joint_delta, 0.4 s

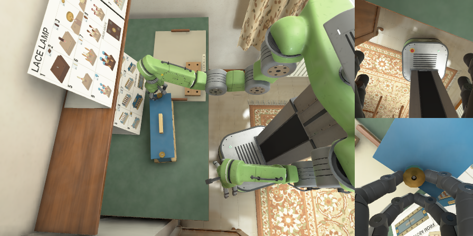R joints 22 11 51 55 114 156 65, 557 -383 154, 1 0 -100, 89 45 1, 21, tips 18 -18 146, 18 19 146, -18 5 147, -18 -5 146. L joints -16 -56 95 81 104 165 -150, 374 120 178, 1 0 -100, 0 -100 0, 126, tips 18 74 147, 18 -74 147, -18 -74 147, -18 74 147. Torso joints 751. Base. Camera 514 168 1213, -2 -34 -94, -96 27 -8

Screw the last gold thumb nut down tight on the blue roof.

R508486463578414595914485t500514494i500479491m500476486r500524487 L500502497501501499501500 B500500500
